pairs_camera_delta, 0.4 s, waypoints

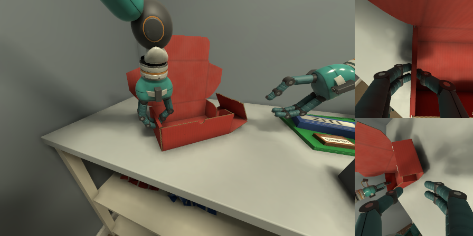R 297 -42 355, -75 42 52, 63 69 36, 44, tips 0 -31 145, 12 30 147, -12 30 147. L -66 10 367, -9 73 67, 93 -17 31, 3, tips 0 10 145, 12 -10 146, -12 -10 146. Base. Head 0 28. Camera 1066, 0 -88 -47

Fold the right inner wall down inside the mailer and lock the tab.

R: position x=+0 y=+0 z=+0 grip=+1 thumb thumb_x=+0 thumb_y=+0 thumb_z=+0 index index_x=+0 index_y=+0 index_z=+0 middle middle_x=+0 middle_y=+0 middle_z=+0 | L: position x=-19 y=-3 z=+7 rotation rx=-0.1 ry=+12.4 rz=+6.7 grip=-3 thumb thumb_x=+0 thumb_y=-31 thumb_z=-20 index index_x=+0 index_y=+26 index_z=-14 middle middle_x=+0 middle_y=+24 middle_z=-13 | base forward=+0 left=+0 turn_left=+0.0
